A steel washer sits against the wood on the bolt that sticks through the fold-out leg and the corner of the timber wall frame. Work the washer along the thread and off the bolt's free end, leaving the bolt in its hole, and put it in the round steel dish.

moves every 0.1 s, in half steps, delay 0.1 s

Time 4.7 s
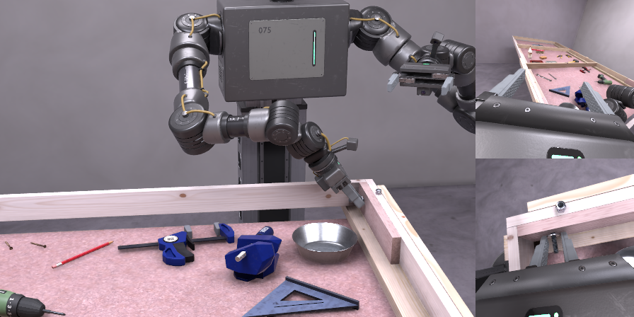C520 R575684666564577505507500400023e473639679 L601608652459507409409503541110e666649739

R500500500498500499496
hold
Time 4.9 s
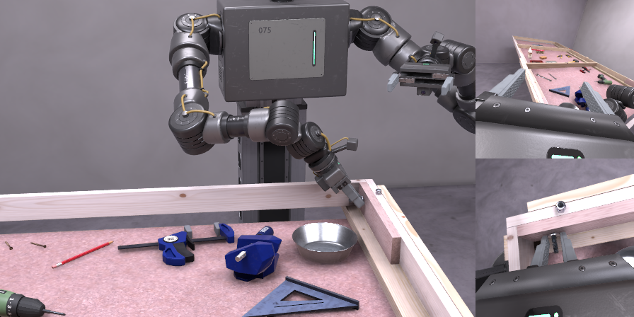C520 R575684666564577505507500400023e473639679 L601608652459507409409503541110e666649739

R500500500500500500500
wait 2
R496500500
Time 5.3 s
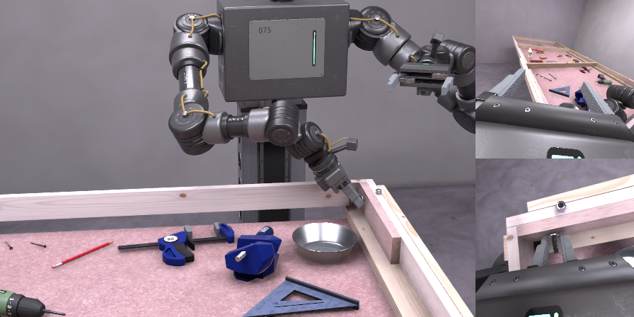C520 R575684666564577505507500400023e473639679 L601608652459507409409503541110e666649739

R491500501
R485500500
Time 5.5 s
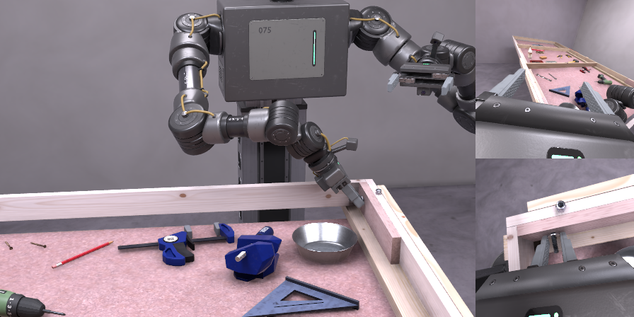C520 R575684666564577504507500400023e472639679 L601608652459507409409503541110e666649739

R478498500
R473498497
